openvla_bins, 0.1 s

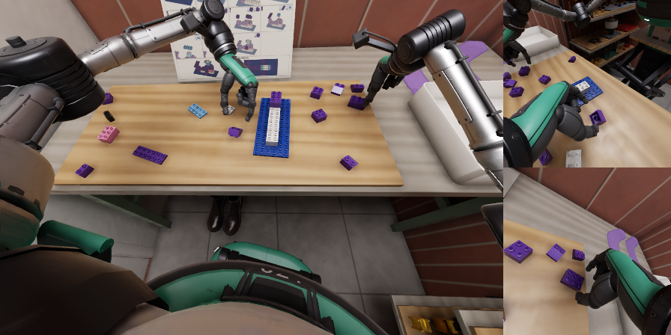R 341 -213 515, 5 48 88, 46 -79 41, 32, tips 15 14 124, 15 79 125, 6 43 74, -10 40 66, -21 39 60. L -39 -147 480, -17 83 53, -92 -32 21, 32, tips 15 -14 124, 15 -79 126, 7 -44 74, -10 -41 65, -21 -39 59. Base. Camera 421, -4 -49 -87

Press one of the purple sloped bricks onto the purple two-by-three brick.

128 128 128 128 128 128 84 128 128 128 128 128 128 128 128 128 128 128 128 128 128 128 128 127 127 128 128 128 87 128 128 128 128 128 128 128 128 128 128 128 128 128 128 128 128 128 128
